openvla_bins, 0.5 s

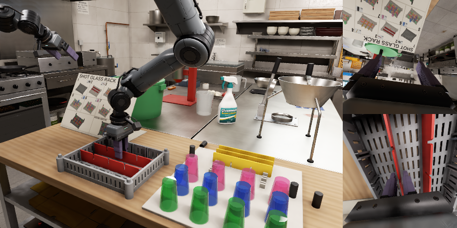R -188 148 880, -3 95 31, -46 26 -85, 20. L -477 -262 1066, 28 40 87, -92 -14 36, 94. Base. Camera 1307, 3 -95 -31

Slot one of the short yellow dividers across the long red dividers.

133 87 114 128 128 128 54 128 128 128 128 128 128 255 128 128 128
